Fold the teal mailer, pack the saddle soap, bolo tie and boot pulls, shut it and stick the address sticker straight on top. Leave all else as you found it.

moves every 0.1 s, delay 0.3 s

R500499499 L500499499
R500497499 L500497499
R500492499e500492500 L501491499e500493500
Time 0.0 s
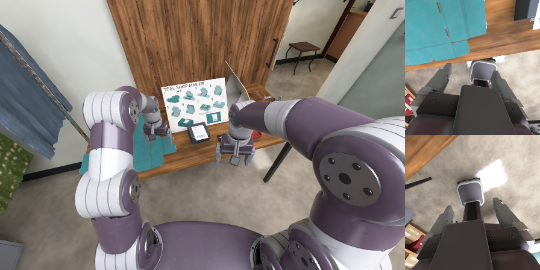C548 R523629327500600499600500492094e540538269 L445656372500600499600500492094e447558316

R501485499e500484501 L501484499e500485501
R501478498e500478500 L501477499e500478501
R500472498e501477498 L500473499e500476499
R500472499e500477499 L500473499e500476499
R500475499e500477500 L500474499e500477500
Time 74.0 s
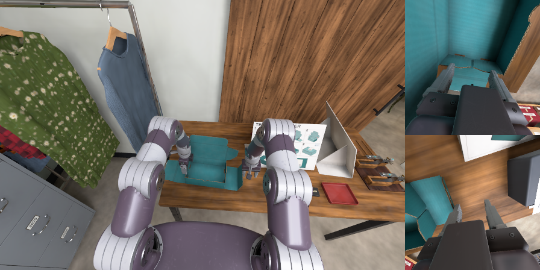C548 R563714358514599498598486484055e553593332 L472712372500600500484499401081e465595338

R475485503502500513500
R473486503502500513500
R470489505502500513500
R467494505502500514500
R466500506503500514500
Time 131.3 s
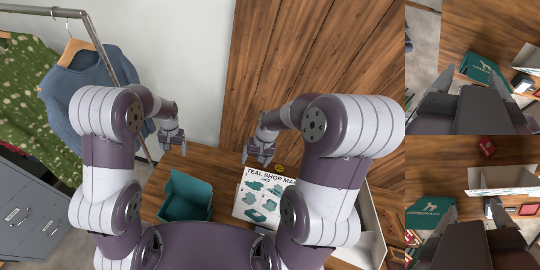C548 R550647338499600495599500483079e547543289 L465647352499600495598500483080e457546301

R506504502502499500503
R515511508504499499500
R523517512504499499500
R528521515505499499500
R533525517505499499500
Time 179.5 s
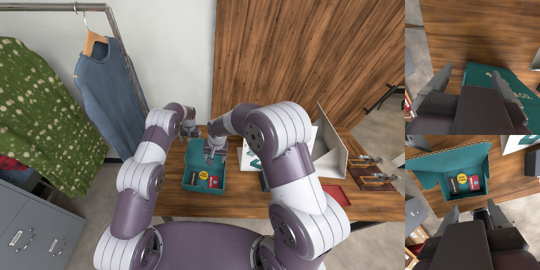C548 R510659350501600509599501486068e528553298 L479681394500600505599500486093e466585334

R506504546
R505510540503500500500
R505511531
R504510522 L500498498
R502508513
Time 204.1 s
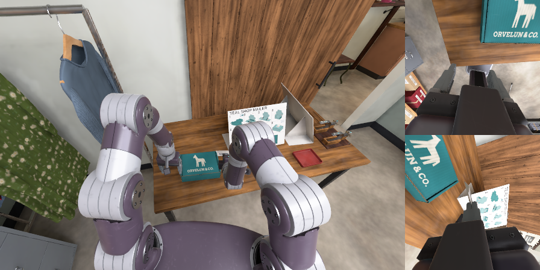C548 R526678370500550587500413550000e526580314 L458679346500600495600500494075e455560316

R458512501500495501500 L504514553502495501500
R471519503500496500500 L512515550503496501491
R485521505 L527515541503496500500
R495521505 L541515532503495500491
R501521505 L550514520
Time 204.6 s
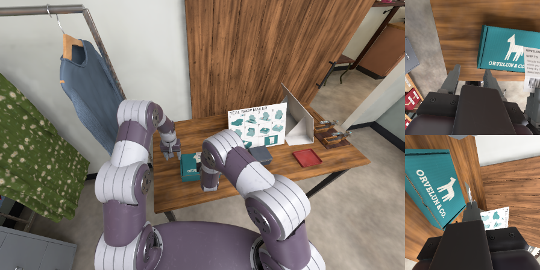C548 R497682369492550586496413550000e508585309 L457685372500600497600500504056e455574329

R502523503 L554514511502498500497
R502523497 L552517506
R501524491 L546522504
R501523489 L531527503
R501522490 L517529501
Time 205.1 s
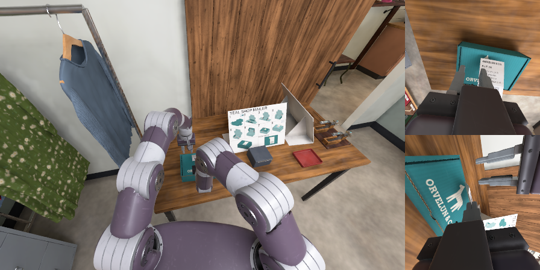C548 R492694372491550586495413549000e504597312 L477694386499600499599501510035e466590335

R501519493 L507525500
R501517495500500500514 L502519499
L501514499
R500500498 L501512499
L501506499
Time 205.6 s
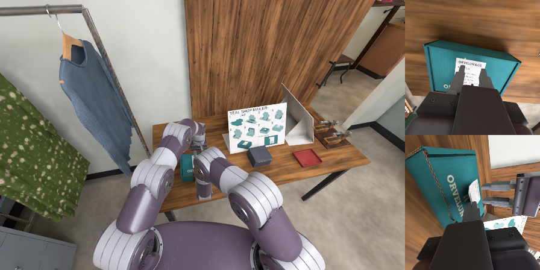C548 R493706368491550586494413549000e502608312 L491707388499600499599501510035e475605337

R501498499
hold
R501499498499500500500
R501497488497500500500
R502494477494500500500
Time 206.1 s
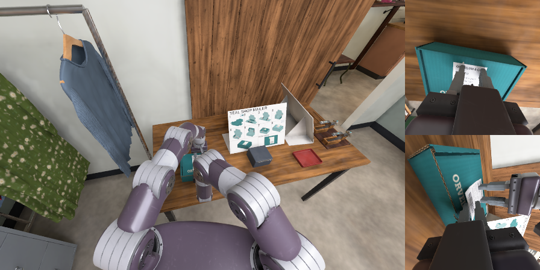C548 R493708368491550586495413549014e502610312 L491712389500600500599500510035e475609338

R504488471489500499500
R507484471486500498500 L500501497
R518483478489500498500 L501497494
R531485488493500499511 L501492489
R540485495495500500500 L503492484
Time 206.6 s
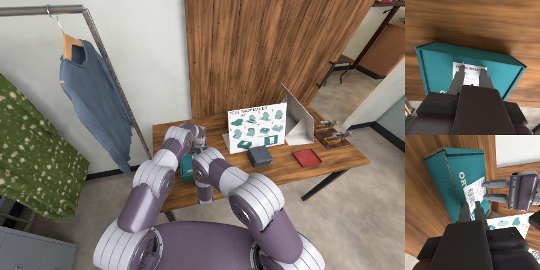C548 R494705360491557582494418557014e501603310 L491712389500600500599500510035e475609338

R545483497495500500513 L503497480
R547482500495500499500 L502503485
R546481504496500499514 L501506493
R545481509496500499500 L500502494
R543480511496501499514 L501494490
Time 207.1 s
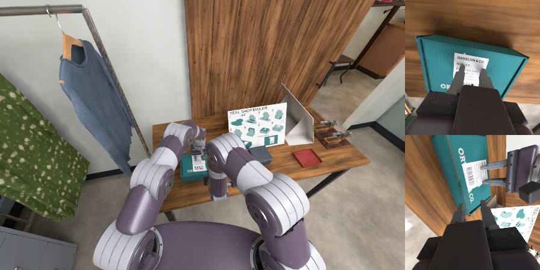C548 R509697353491569572493427568039e514588312 L492710382500600500599500510035e476602336

R540481511496501499500 L502492484
R536482510496500499513 L502496480
R530485509497500499500 L501503485
R523488508498501499500 L500507493
R512493505499501499500 L500502495
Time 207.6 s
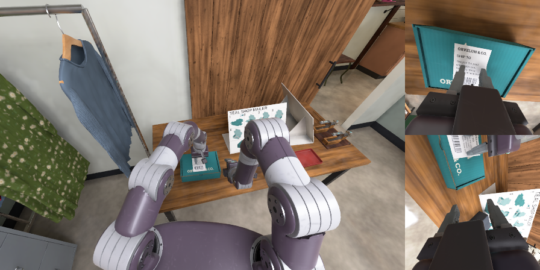C548 R531687358492574567492433574067e537575313 L492710377500600500599500510035e476599334

L500494491
R500499499 L501492484
R500499498500500500500 L502497480
L501504485
R499499499 L501508494
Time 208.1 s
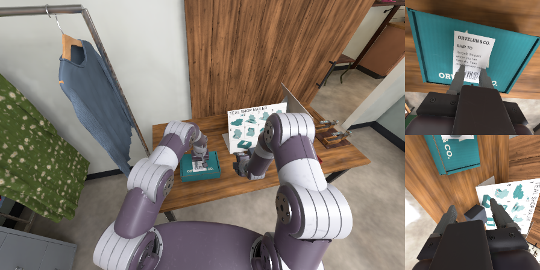C548 R541683361493577564492436576080e545570311 L493710372500600500599500510035e477596333

L500507499
L499500500
L499490500
L497481498500499500510
L487478493
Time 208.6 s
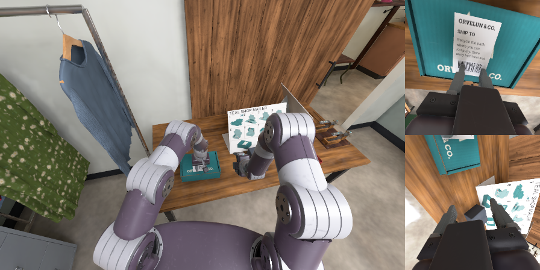C548 R541683361493577564492436576080e545570311 L493712367500600500599500510035e479596332

L475479489499500500521
L467479485
L463478484498500500532
L461477483498500500500
L460477483498500500511
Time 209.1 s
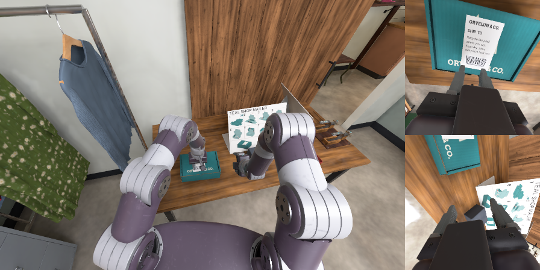C548 R541683361493577564492436576080e545570311 L488704365500600500599500511035e475587330

L461477483
L462477483498500501500
L464478484498500501500
L468481485498500500500
L473484488498500500500
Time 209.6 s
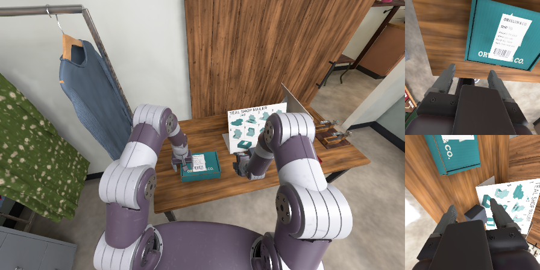C548 R541683361493577564492436576080e545570311 L469693357501600498599499511078e462573325

L479488490
L488493494
L496497497
hold
hold
